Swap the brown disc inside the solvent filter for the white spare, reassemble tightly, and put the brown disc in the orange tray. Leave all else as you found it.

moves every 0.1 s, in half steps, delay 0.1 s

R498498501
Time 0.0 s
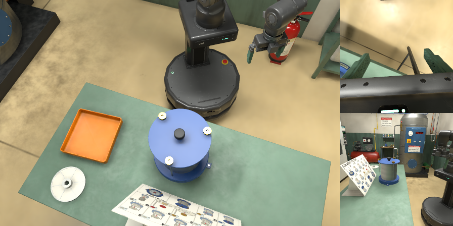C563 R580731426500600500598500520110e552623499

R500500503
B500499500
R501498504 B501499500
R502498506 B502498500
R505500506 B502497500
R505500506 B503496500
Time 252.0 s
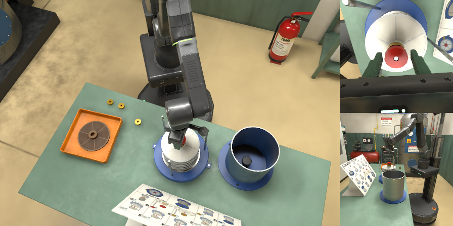C563 R494745345500600500491500400057e494629419

R500498503502382499500
R500500503500382500500
R500500503500382500500
R500498503500382500500
R498498501500382500500
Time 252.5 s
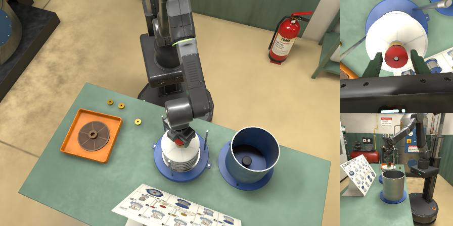C563 R494745345500600500585500448057e494629419

R500498503500382500500
R501498502500382500500
R501498502500382500500
R500500503500382500500
R500500503500382500500
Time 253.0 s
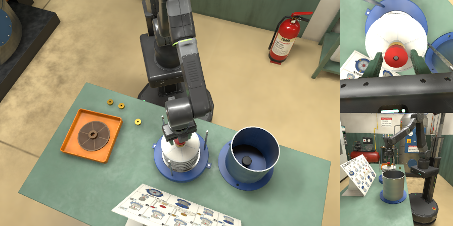C563 R494745345500600500585500553057e494629419

R498498501500382500500
R498498501500382500500
R500498503500382500500
R500498503500382500500
R500498503500382500500
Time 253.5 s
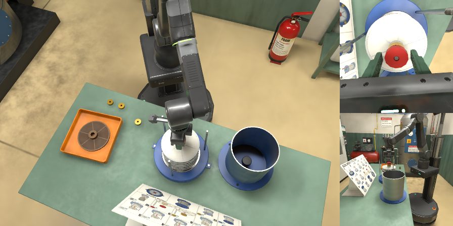C563 R494745345500600500490500599057e494629419

R501498502500382500500
R501500502500382500500
R500500503500382500475
R498498501500382500500
R498498501500390500500
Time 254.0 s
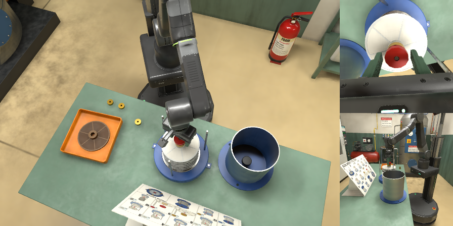C563 R494745345500600500406499535057e494630419

R500498503500432500500
R500498503500476500500
hold
hold
R500498503499500498500
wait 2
R500498503500550500500
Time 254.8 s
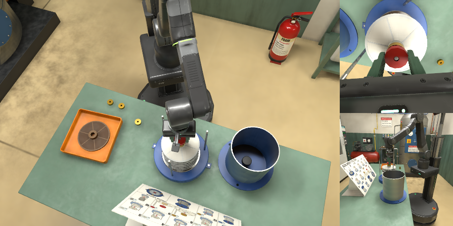C563 R494745345499600500400499505044e494629419

R500498503500598500500
R500498503499616498500
R501498502500618500500
R501498502500618500500
R501498502500618500500
